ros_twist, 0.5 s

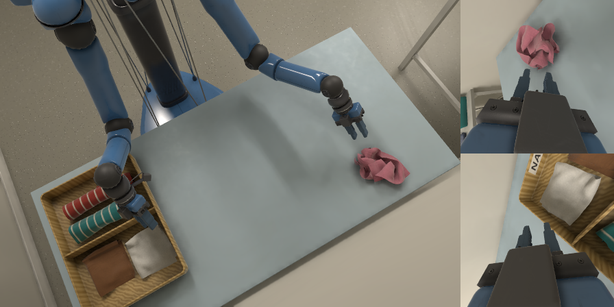R 656 -312 171, 64 8 -76, -60 -57 -57, 28. L 724 491 93, 73 23 -65, -42 -60 -68, 31. Base. Camera 932 -107 1318, -29 12 -95, 49 87 -4

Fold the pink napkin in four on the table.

right_twist: {linear: {x: -0.026, y: 0.076, z: 0.002}, angular: {x: -0.20, y: -0.30, z: 0.50}}
right_gripper: {position: 0.028}
left_twist: {linear: {x: 0.011, y: -0.003, z: -0.010}, angular: {x: -0.33, y: -0.02, z: 0.20}}
left_gripper: {position: 0.031}
cmd_vel: {linear: {x: 0.000, y: 0.000}, angular: {z: 0.000}}
